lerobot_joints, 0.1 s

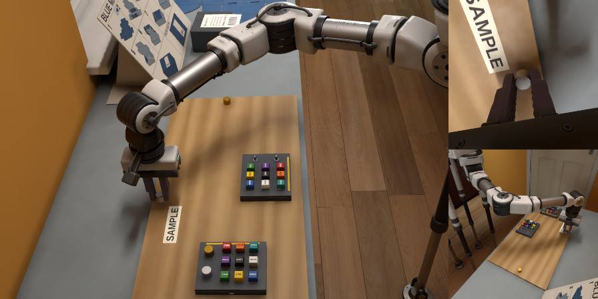R joints 34 86 -93 81 -94 87 -41, 827 72 45, 0 0 -100, 100 -2 0, 18. Torso joints 591. Base. Camera 571 855 885, 10 -73 -67, -99 -5 -9
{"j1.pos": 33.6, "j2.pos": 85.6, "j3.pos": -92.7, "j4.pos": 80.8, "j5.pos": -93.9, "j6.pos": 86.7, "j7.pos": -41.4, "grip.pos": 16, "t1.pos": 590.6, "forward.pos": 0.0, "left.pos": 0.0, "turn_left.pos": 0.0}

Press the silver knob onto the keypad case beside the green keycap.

{"j1.pos": 40.5, "j2.pos": 86.6, "j3.pos": -91.4, "j4.pos": 91.4, "j5.pos": -93.3, "j6.pos": 88.8, "j7.pos": -37.9, "grip.pos": 0, "t1.pos": 590.0, "forward.pos": 0.0, "left.pos": -0.2, "turn_left.pos": 0.0}
